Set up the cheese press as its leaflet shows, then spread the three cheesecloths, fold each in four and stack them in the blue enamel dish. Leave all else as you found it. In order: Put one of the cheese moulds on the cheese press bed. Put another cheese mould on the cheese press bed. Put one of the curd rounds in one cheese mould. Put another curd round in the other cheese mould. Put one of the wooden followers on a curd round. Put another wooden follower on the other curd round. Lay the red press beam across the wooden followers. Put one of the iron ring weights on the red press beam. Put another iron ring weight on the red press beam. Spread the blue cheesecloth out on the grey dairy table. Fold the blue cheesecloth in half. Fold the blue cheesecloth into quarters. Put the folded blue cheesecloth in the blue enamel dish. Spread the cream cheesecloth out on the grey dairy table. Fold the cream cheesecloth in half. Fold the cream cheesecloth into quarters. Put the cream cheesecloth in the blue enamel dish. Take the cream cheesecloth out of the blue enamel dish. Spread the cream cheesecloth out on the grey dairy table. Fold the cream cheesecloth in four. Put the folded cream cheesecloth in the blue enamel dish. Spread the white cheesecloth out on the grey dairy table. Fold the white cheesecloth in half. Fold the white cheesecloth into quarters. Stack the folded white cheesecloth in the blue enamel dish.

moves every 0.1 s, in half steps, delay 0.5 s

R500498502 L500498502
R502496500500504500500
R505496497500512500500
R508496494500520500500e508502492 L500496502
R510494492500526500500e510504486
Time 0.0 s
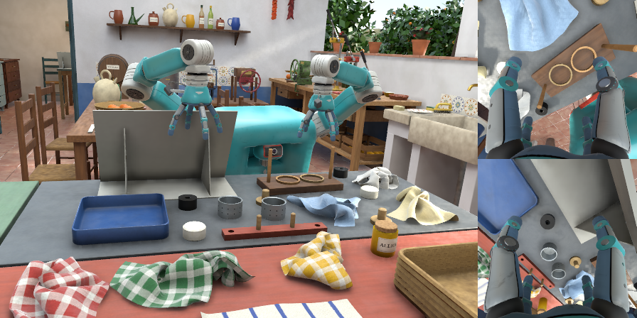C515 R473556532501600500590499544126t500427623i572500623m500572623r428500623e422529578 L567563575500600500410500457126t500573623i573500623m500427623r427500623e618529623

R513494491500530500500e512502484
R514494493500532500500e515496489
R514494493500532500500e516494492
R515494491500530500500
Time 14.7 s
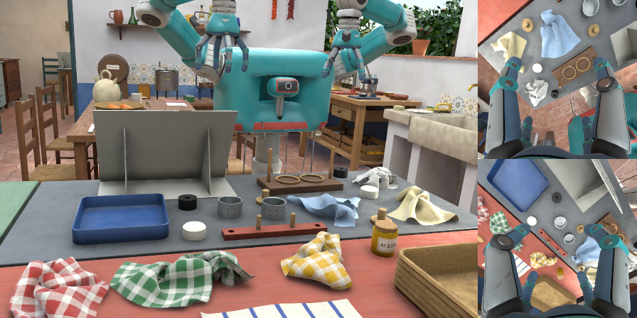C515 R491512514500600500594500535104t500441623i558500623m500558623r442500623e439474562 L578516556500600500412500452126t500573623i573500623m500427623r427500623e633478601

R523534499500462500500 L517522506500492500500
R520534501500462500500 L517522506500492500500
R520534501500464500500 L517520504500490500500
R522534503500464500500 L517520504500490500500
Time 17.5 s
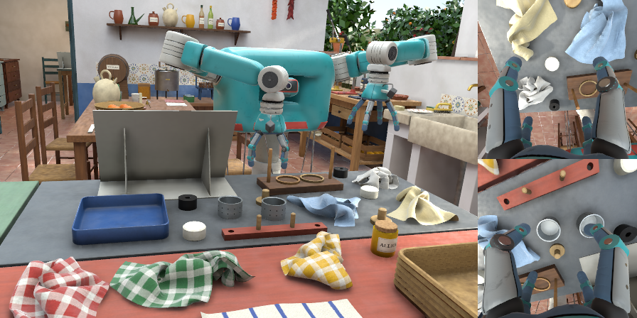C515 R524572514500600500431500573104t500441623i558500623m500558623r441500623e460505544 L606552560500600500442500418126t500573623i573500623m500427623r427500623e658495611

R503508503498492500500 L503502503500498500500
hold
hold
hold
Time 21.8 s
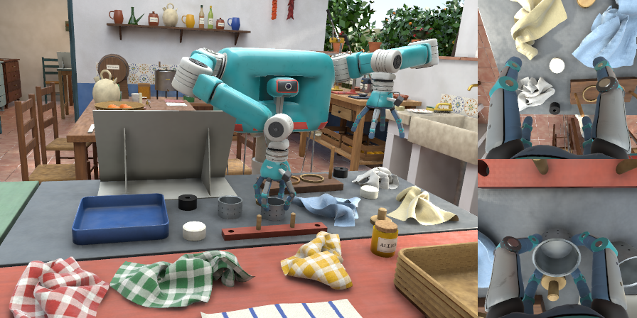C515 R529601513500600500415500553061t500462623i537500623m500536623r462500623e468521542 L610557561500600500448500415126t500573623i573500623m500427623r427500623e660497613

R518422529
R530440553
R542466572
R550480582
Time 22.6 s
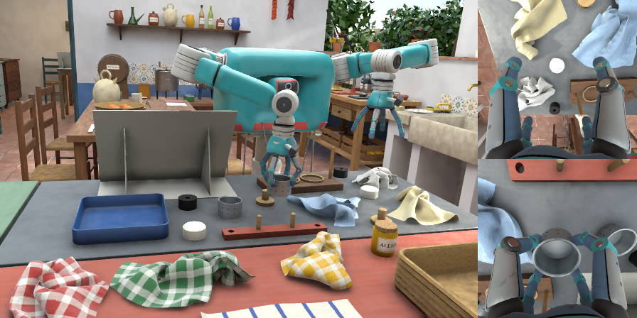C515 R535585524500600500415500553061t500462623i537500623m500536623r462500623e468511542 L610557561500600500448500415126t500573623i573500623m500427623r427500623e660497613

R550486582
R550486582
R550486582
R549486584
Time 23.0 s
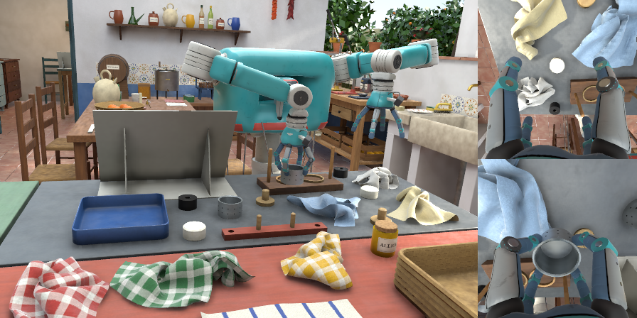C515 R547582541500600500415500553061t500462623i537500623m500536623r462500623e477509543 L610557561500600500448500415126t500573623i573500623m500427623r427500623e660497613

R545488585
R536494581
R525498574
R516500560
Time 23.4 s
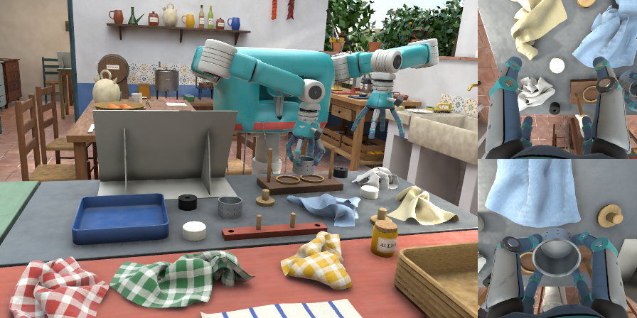C515 R558580558500600500415500553061t500462623i537500623m500536623r462500623e489507544 L610557561500600500448500415126t500573623i573500623m500427623r427500623e660497613

R510500544
R504498524
hold
hold
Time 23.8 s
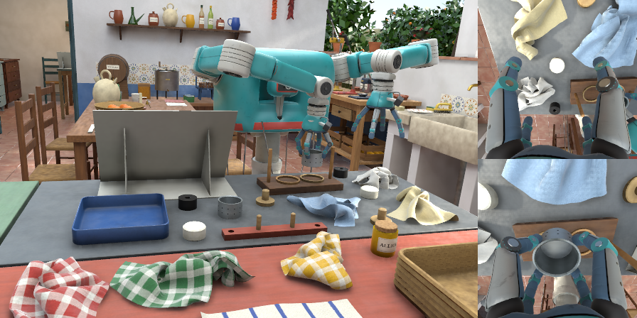C515 R566579576500600501415500553061t500462623i537500623m500536623r462500623e501507548 L610557561500600500448500415126t500573623i573500623m500427623r427500623e660497613

hold
hold
R501520502
R503542503
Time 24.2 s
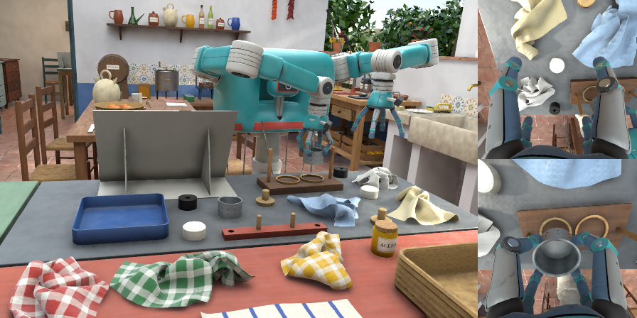C515 R567580581500600501415500553061t500462623i537500623m500536623r462500623e505507550 L610557561500600500448500415126t500573623i573500623m500427623r427500623e660497613

R503552503
R503548503
R501528504
R501508502
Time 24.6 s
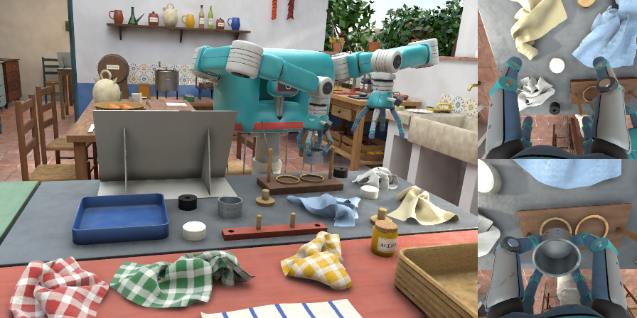C515 R567581581500600501415500553061t500462623i537500623m500536623r462500623e505508550 L610557561500600500448500415126t500573623i573500623m500427623r427500623e660497613

hold
hold
R498498501
R498502500
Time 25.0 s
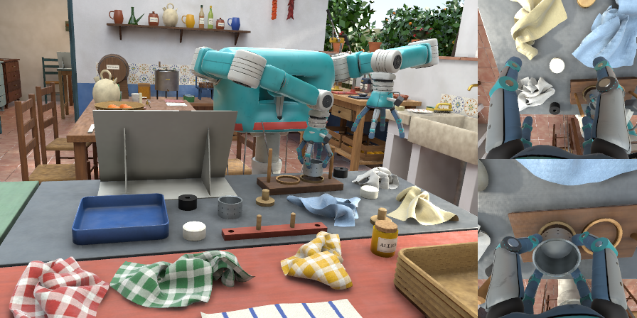C515 R568591582500600501415500553061t500462623i537500623m500536623r462500623e507515550 L610557561500600500448500415126t500573623i573500623m500427623r427500623e660497613

R498506500
R500508500
R500508502
R500506502
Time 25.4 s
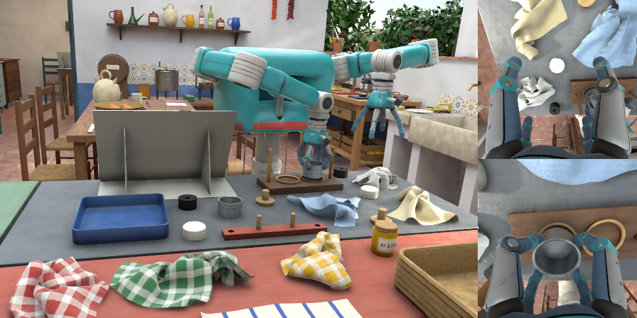C515 R568592581500600501415500553061t500462623i537500623m500536623r462500623e507515550 L610557561500600500448500415126t500573623i573500623m500427623r427500623e660497613

R500504502
R500502502i483499496r517499496
R500500502i483499496r517499496
Ri483499496r517499496
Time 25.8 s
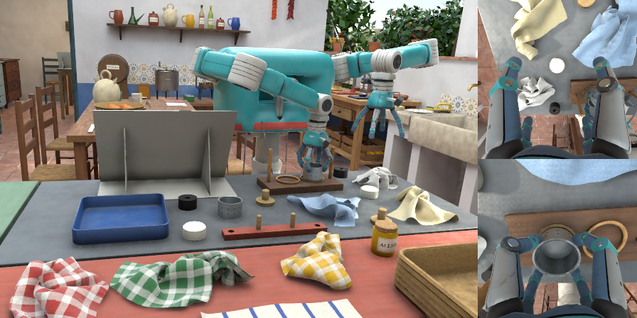C515 R568594581500600501415500553061t500462623i537500623m500536623r462500623e507516550 L610557561500600500448500415126t500573623i573500623m500427623r427500623e660497613

Ri483499496r518499496
Ri483499496r518499496
R500498502t500509498i487499497m500488497r513499497
Rt500503499i495500499m500496499r505500499
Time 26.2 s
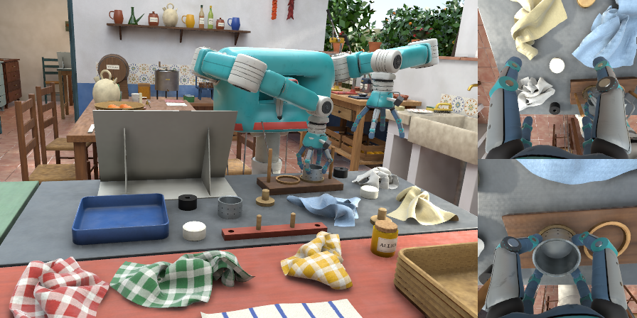C515 R568595581500600501415500553061t500462623i537500623m500536623r462500623e507517551 L610557561500600500448500415126t500573623i573500623m500427623r427500623e660497613

Rt500499500i501500500m500501500r499500500
Rt500498500i502500500m500502500r498500500
Rt500497500i503500500m500503500r497500500
Rt500496500i504500500m500504500r496500500
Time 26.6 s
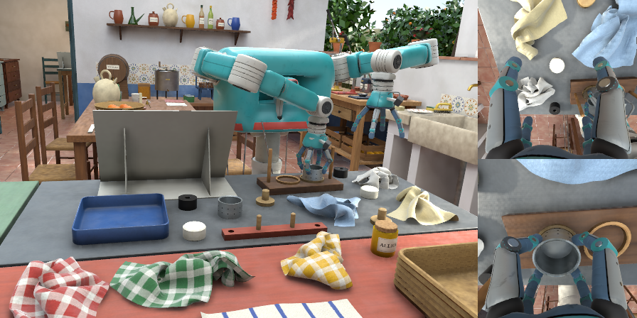C515 R568595581500600501415500553061t500462623i537500623m500536623r462500623e507517551 L610557561500600500448500415126t500573623i573500623m500427623r427500623e660497613

Rt500491500i511500500m500511500r490500500
hold
Ri507500500r494500500
hold
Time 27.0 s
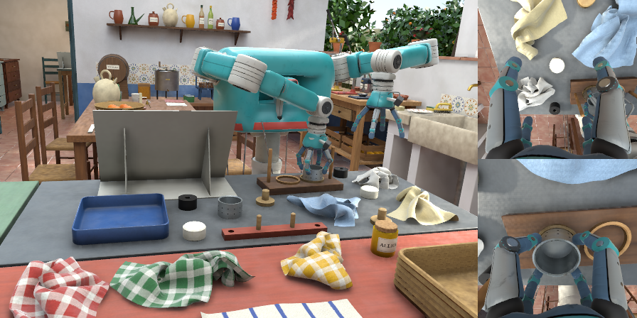C515 R568595581500600501415500553066t500459623i539500623m500539623r460500623e507517551 L610557561500600500448500415126t500573623i573500623m500427623r427500623e660497613

hold
hold
R500476502t500498500i503500500m500503500r497500500
R498450501
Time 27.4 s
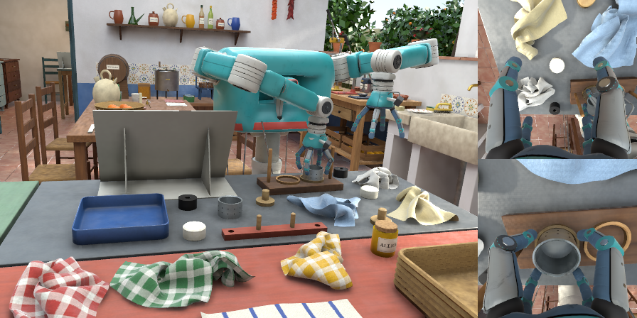C515 R568595581500600501415500553084t500451623i549500623m500548623r451500623e507517551 L610557561500600500448500415126t500573623i573500623m500427623r427500623e660497613

R497426497i502500500r498500500
R492416490m500501500
R475432469
R456456446
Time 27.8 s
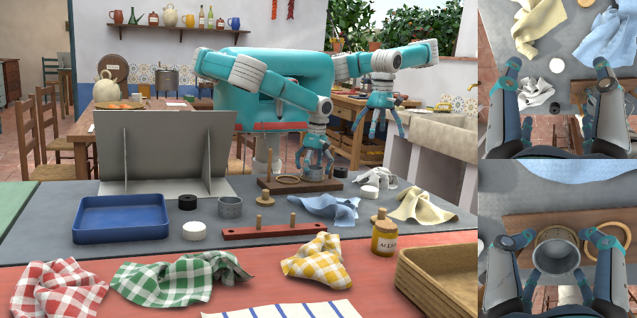C515 R568594581500600501415500553086t500450623i550500623m500550623r450500623e507516550 L610557561500600500448500415126t500573623i573500623m500427623r427500623e660497613

R447478431e431476479
R443492428e427490480
R442496428e428496484
R440498426e427498488
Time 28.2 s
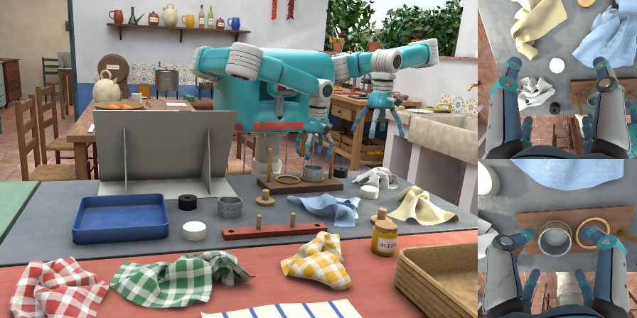C515 R566579578500600500415500553090t500448623i551500623m500552623r449500623e502507548 L610557561500600500448500415126t500573623i573500623m500427623r427500623e660497613

R442500426
R442498428
R441498430
R439500429
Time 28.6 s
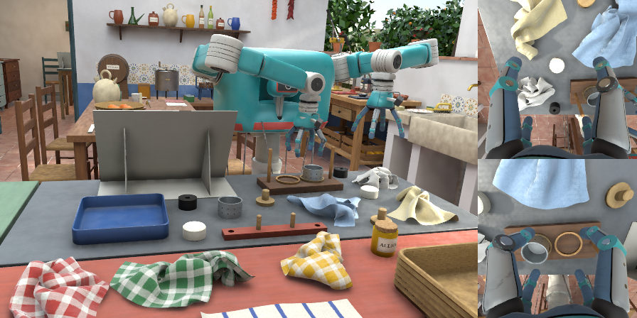C515 R554576562500600501415500553090t500448623i551500623m500552623r449500623e486504544 L610557561500600500448500415126t500573623i573500623m500427623r427500623e660497613

R436502433
R433504436
R429506437
R428508441
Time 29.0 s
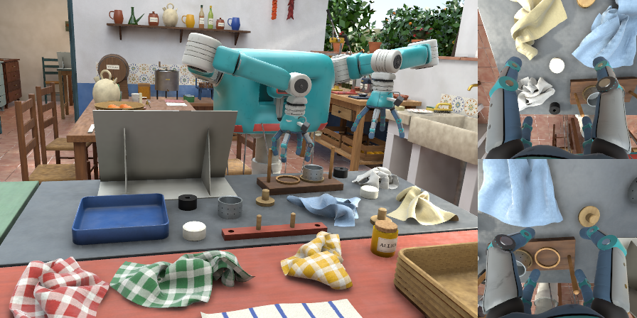C515 R541576546500600501415500552090t500448623i551500623m500552623r449500623e471504543 L610557561500600500448500415126t500573623i573500623m500427623r427500623e660498613

R425510446
R424510448e447500514
R422512450e451500515
R423518452e457502514
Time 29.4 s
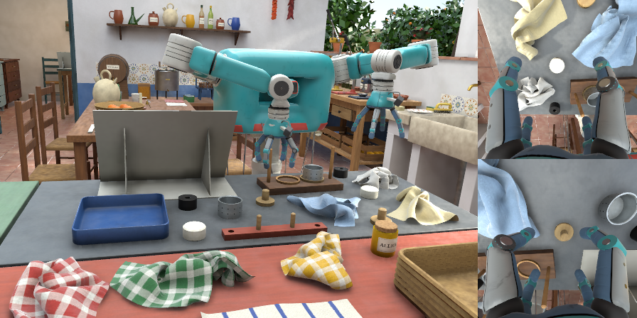C515 R527577532500600501415500552090t500448623i551500623m500552623r449500623e457505544 L610557561500600500448500415126t500573623i573500623m500427623r427500623e660498613

R433538461e467520510
R450554469
R471566485
R490568498
